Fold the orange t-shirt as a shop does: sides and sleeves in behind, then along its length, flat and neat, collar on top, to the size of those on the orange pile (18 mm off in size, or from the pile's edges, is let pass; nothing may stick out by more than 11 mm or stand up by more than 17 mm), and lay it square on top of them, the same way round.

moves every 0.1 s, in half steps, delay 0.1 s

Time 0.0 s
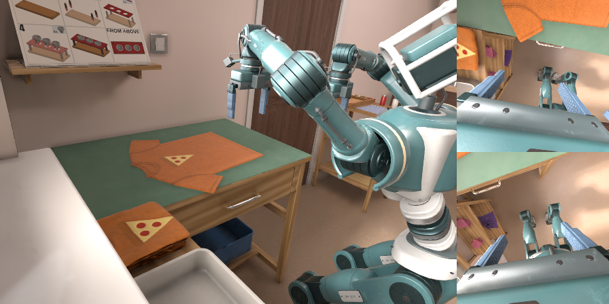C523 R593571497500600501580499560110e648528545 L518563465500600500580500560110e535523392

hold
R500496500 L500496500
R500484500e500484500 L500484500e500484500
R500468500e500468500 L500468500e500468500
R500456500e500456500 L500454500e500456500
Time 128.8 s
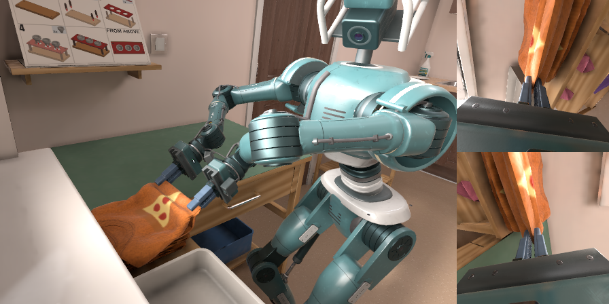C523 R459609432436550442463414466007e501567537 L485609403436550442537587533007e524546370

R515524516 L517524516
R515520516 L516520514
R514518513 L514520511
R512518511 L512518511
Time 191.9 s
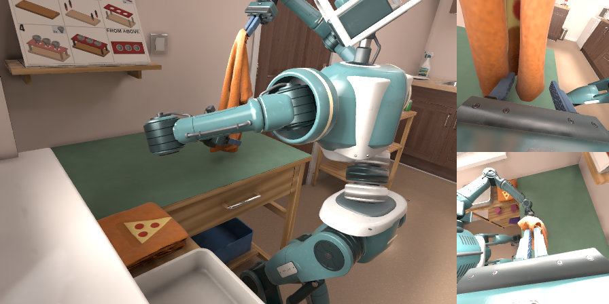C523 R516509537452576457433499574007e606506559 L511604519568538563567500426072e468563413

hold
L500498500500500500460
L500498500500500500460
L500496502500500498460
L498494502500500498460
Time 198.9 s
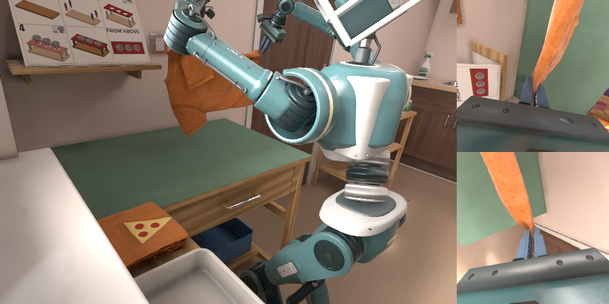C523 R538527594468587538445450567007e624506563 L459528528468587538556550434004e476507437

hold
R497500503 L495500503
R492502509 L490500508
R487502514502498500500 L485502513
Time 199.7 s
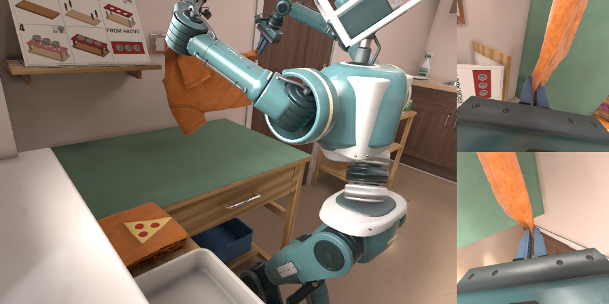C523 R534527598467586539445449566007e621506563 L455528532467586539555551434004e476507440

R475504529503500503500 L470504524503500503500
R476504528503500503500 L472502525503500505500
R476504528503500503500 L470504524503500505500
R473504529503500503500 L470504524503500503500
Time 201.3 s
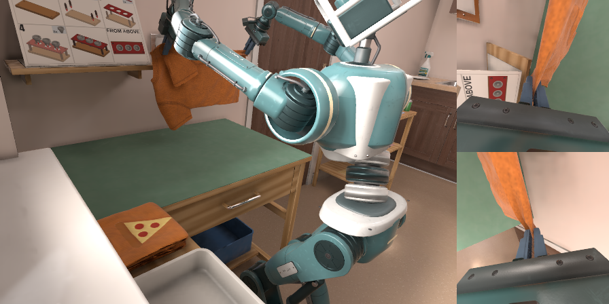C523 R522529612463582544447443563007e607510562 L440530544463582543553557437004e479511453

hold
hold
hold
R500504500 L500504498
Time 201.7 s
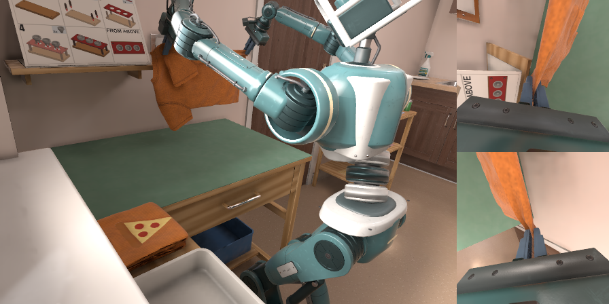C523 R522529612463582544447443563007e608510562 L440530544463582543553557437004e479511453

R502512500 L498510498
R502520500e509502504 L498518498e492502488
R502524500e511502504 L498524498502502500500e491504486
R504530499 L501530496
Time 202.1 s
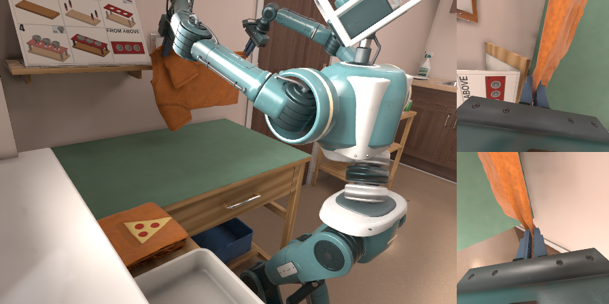C523 R522532612463582544447443563007e609510563 L440533544463582543553557437004e478512451

R507536497 L501536494
R507538497 L502538492
R509538496 L506538491
R513538488 L509538486
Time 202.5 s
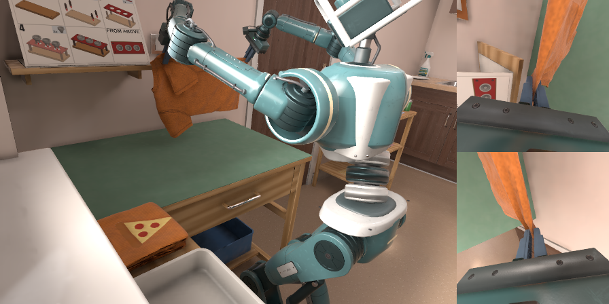C523 R523539612463582544447443563007e612513565 L441540543463582544552557437004e475514448

R518538483 L514536481
R523538476 L520536474
R526536473 L523538470
R529536469e540504506 L526538467e486508458
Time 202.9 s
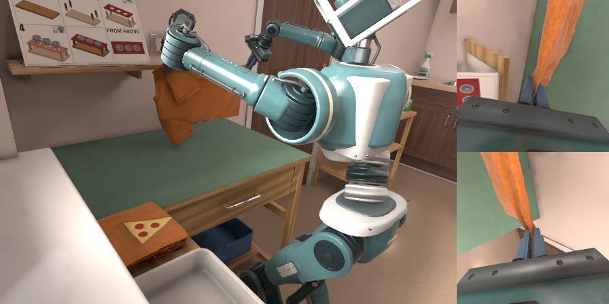C523 R527547608463582544447442563007e618516567 L444548539463582544552557437004e472518442

R529536467 L526538465e489506457
R530536466 L528536463
R530538466500500498500 L528536465500500500500
R529540469 L525540469
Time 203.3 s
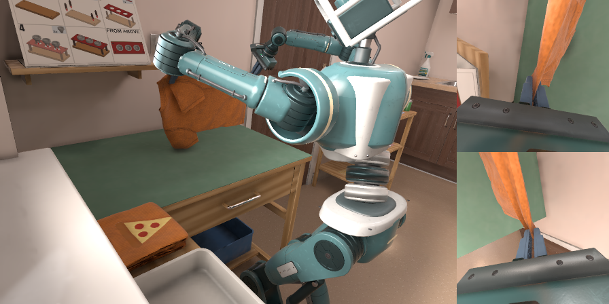C523 R533555601462582544447442563007e627517569 L450556532464582544552558437004e469520433

R526540473 L523540470
R524540474 L520540472
R524538474 L520538472
R524538472498502498500 L520540472
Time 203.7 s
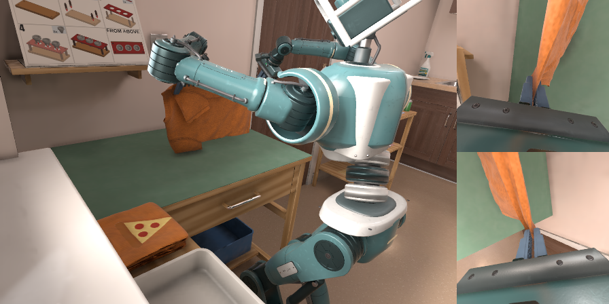C523 R538563595463582544447443562007e633520570 L455564525463582544552557437004e467523426

R524540474 L522540472498500500500
R524542474 L522540472
R524540474e520508500 L520540474
R524538474 L520540474500500498500
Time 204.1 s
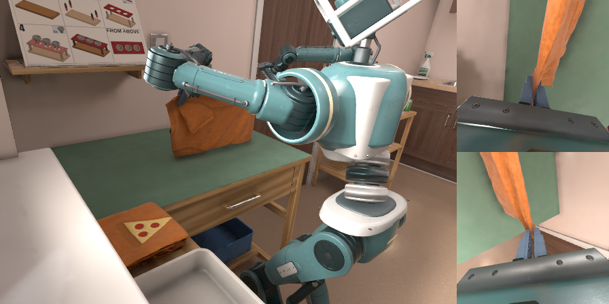C523 R543572589464583543447444563007e637523570 L460573519464582544552557436004e467526422

R524540474498500498500 L520540472e500506480
R524542474 L522540472e500508482
R524542474 L522540474498500500500
R522542474 L520542472
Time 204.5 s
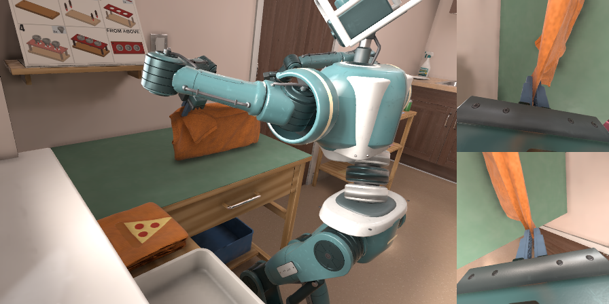C523 R548580583464583543446444564007e641525570 L465581514464583544553556437004e466529417

R522542474 L520540474
R523542476 L520542474
R523542476498500498500 L520542474
R524542474 L520542472498500500500
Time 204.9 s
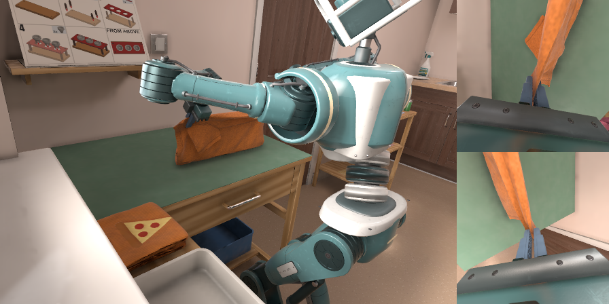C523 R553589577464583543446444564007e644529571 L469590508465583543553556436004e466533414

R524542474 L520542474
R523542476 L520542474
R522544476 L520542474
R522544476498500498500e502512500 L520542474500500498500
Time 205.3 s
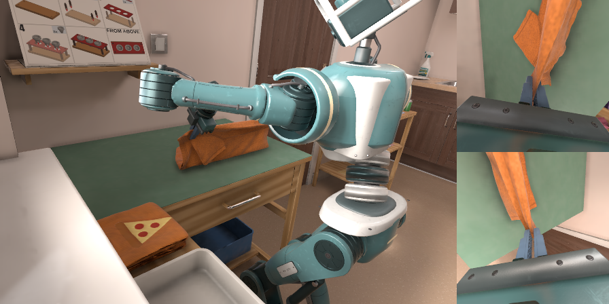C523 R557598572465584542446445564007e646533571 L474599502465584542553555435004e466537411

R522544476 L520544474498500498500e500510490
R522542476 L518544473e501512494
R522542476 L517542477e500512498
R521540480 L517540479e500516498
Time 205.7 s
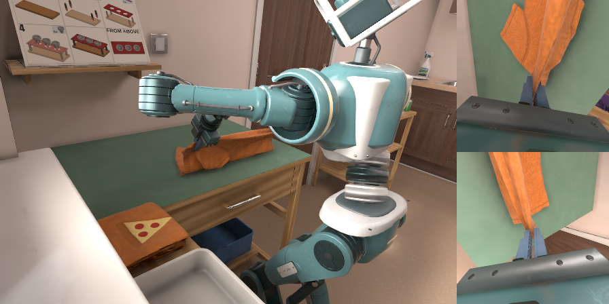C523 R562607566465584541445446564007e646536571 L478608497466584542554554435004e466540409

R516532485500502498500 L514532483e500514498
R513526488 L509524486e501514496
R508516491 L506516489
R505510497 L503508495
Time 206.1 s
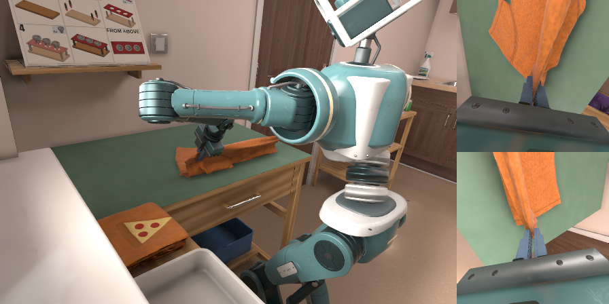C523 R565614562466585541446447565007e646540572 L482615493466584542554554435004e466543409

hold
hold
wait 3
R502500500 L498500500
R505500497498500500500 L501500496498500500500
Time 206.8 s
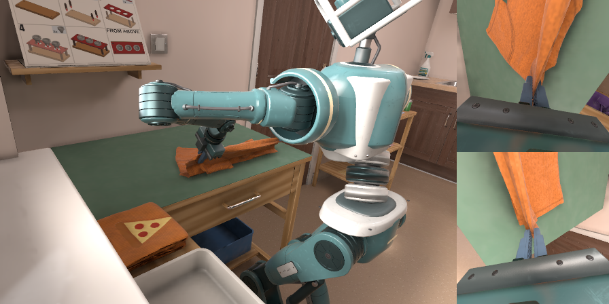C523 R566615562466585541446447565007e646541572 L482616492466584541554554435004e466543408

R508502491 L506502489
R511506486498500498500 L512504484497500497500
R516508481497500495500 L517506479
R520510476495500495500 L520508476497498497500
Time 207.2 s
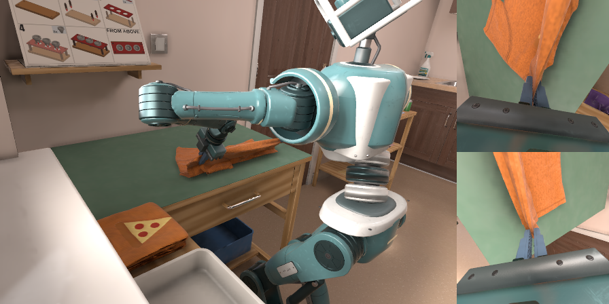C523 R567615560466585540445448565007e646541572 L484616490467585540554552434004e466544408

R522512472495500495500 L522512472495498497500
R522514472495500495500 L522514472493500494500
R522514476495500497500 L522514476495500495500
R519514478495500497500 L521514478495500495500
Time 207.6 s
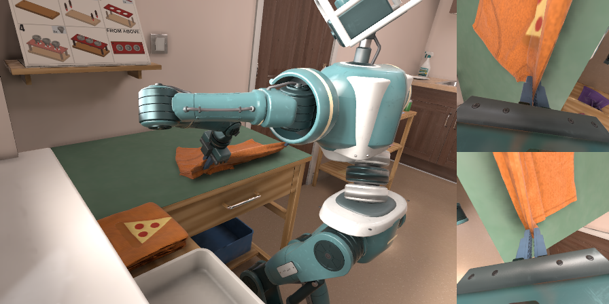C523 R571618554469588537443452567007e647543571 L488619485469588537556548433004e466545406

R517516479497502495500 L519516479495500497500
R514516481497502495500 L514516481495500497500
R514516483495500495500 L514516483495500497500
R513516486 L513514486497500495500
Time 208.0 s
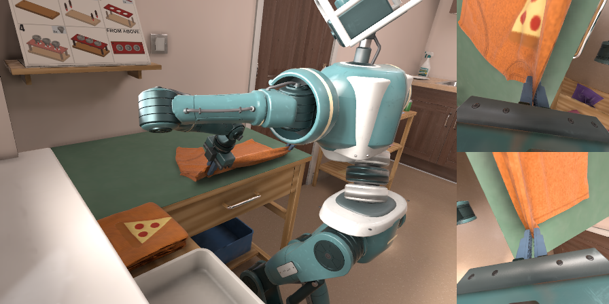C523 R575621549472590534443456569007e647545571 L492622480471590533558544431004e466546405

R508514490497500497500 L510514490497500497500
R506510493 L506512493497500497500
R503508497498500498500 L503508497
R502504498
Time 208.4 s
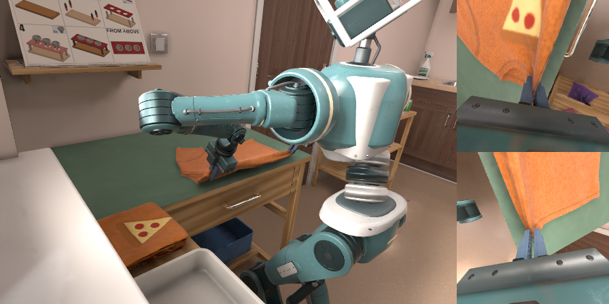C523 R577624547473591532442459570007e647546571 L495625478473591531559541430004e466547406

hold
L500500498
hold
hold
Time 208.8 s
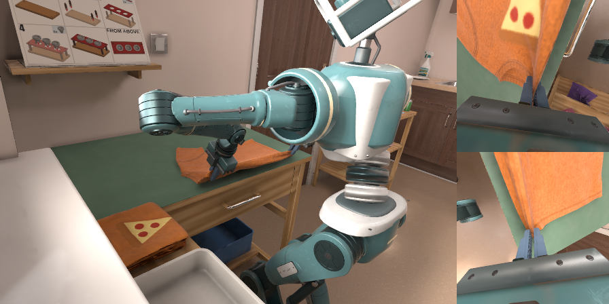C523 R577624547474591531441459570007e647546571 L495625478474591531559540430004e466548405

L500500500
hold
R502502500500500500519 L500500500500500500522
hold
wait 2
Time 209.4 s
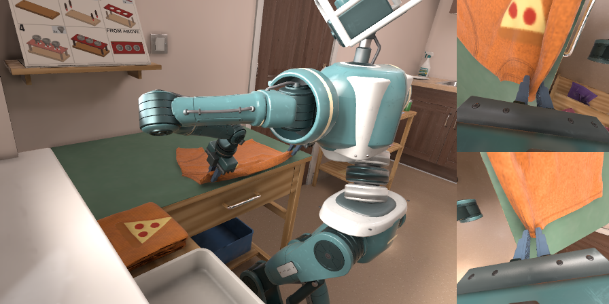C523 R577624547474591531441459570017e647546571 L495625478474591531559540430019e466548405

hold
hold
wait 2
R501494496498500500524 L502494498498500498524
R504488493497500497500 L505490495497500497500
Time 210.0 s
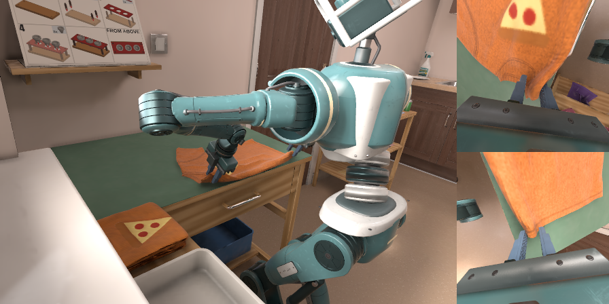C523 R577624547474591531441460570026e647546571 L495625478474592531559540430027e467548405

R506482491495500495500 L508484493495500497500
R508478491493500494500 L508478491493500494500
R506472491491500494500 L508472491491500492500
R506468491490500492500e504490499 L508468491491500492500e501476496
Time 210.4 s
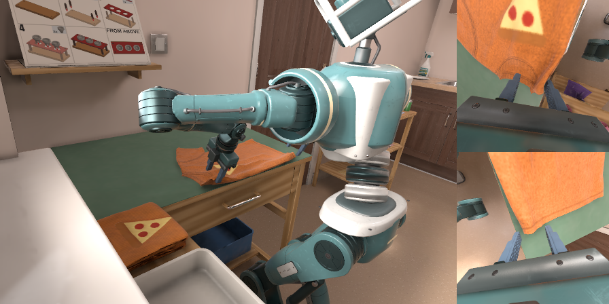C523 R579620545477594527440465572050e648544571 L496621476477594527560535428050e467546405

R503466495490500490500 L505466495490500492500
R502468498490500492500e498462498 L502466498490500492500
R498466502488500491500 L498468502488500489500
R493464505486500489500 L493466503486500489500
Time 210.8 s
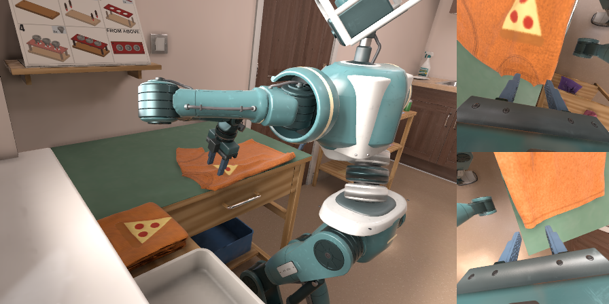C523 R579613544483597520438474574050e649539571 L497614475483597520562526426050e467541404

R484462515486500487500 L485462513486500489500
R477462524486500487500 L475460521486500489500e498472520
R467462532484500488500 L465462529484500486500e496472526
R463466537484500488500 L460466534484500486500e496478536
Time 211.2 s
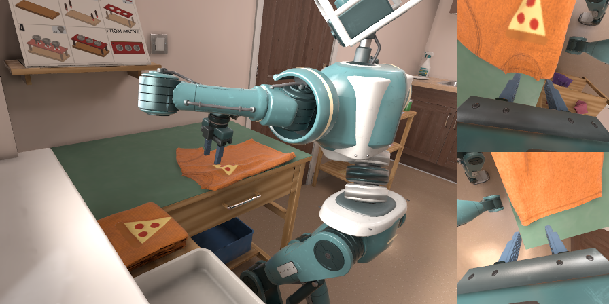C523 R575605548492599510436488576050e647533571 L493606479491599510564513424050e467537406

R463476539486500489500 L459476536486500487500e496482536
R463486537488500489500 L462484535488500489500e496490538
R466494534 L464494533e497498534
R466498534 L467500532e498498528
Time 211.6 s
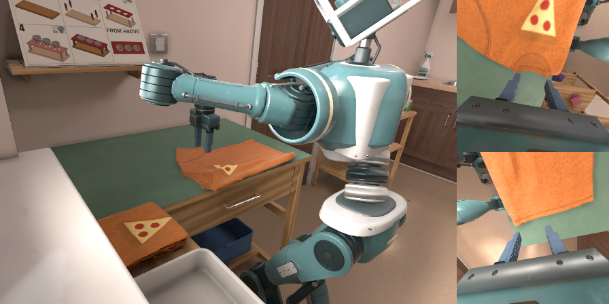C523 R568601556500600500436500577050e640530572 L485601486500600500564500423050e466533414

R469502532 L467502532500500500500
R468504534 L466502534
R468508536 L466506534
R468510536 L466510534
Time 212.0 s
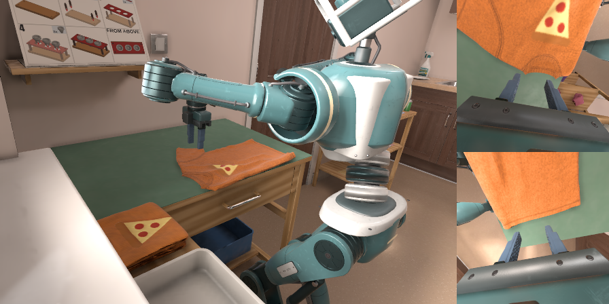C523 R561601563500600500436500577050e634530572 L477602493501600500564499423050e465533420

R468514536 L466514536
R468518536 L466518536
R472520533 L471518531
R476518528 L476518526
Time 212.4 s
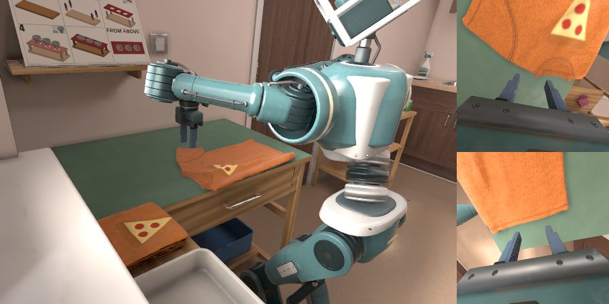C523 R554605571501600500436500577050e627533573 L470605500500600500564500423050e465535427

R484514519e484502499 L481514521
R487512514 L487512514e502498519
R492506509500500500500 L494506507e502494511
hold
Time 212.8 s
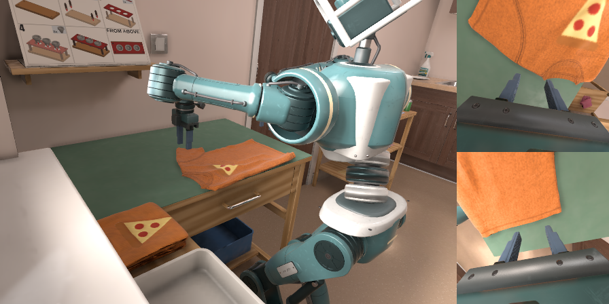C523 R551607575501600500436500577050e623534572 L466608504500600500564500423050e466536431

L500502500
hold
hold
R500506500 L500506498
R500514498 L502514498
